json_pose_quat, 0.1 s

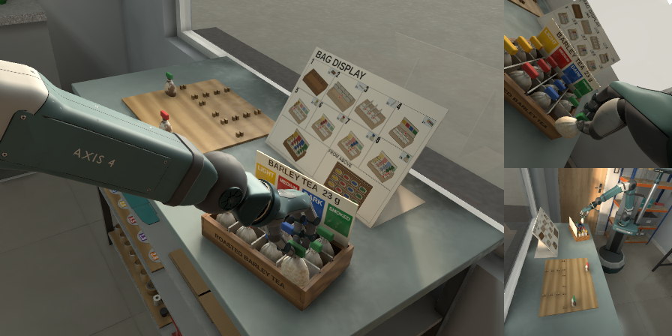R 331 -452 149, -5 -26 -96, 68 -71 16, 8, tips 15 35 123, 21 58 125, 4 59 124. Base. Camera -158 -341 642, 82 -6 -57, -4 -100 5
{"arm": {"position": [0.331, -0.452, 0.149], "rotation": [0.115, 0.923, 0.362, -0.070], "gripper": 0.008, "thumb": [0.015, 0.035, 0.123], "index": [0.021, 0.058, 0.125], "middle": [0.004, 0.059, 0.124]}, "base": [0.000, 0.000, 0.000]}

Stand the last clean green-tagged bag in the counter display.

{"arm": {"position": [0.360, -0.464, 0.151], "rotation": [0.112, 0.912, 0.387, -0.075], "gripper": 0.000, "thumb": [0.016, 0.038, 0.122], "index": [0.021, 0.056, 0.124], "middle": [0.004, 0.058, 0.124]}}
